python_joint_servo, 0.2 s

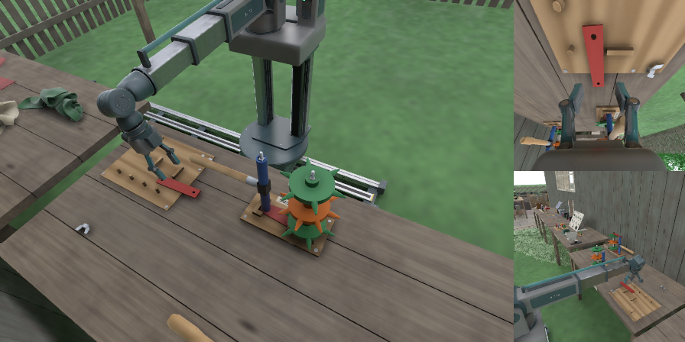R joints -1 89 152 153 21 -90 -92, 810 98 849, -2 36 -93, -100 -5 0, 53. Torso joints 583. Base. Camera 1124 645 1465, -53 -38 -76, -51 86 -7
arm.servo_j([-0.021, 1.555, 0.152, 0.153, 0.367, -1.571, -1.603])
arm.gripper.move(0.053)
torso.move(0.583)
base.move(0.000, 0.000, 0.000)

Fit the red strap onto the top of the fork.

arm.servo_j([-0.021, 1.547, 0.155, 0.156, 0.352, -1.567, -1.622])
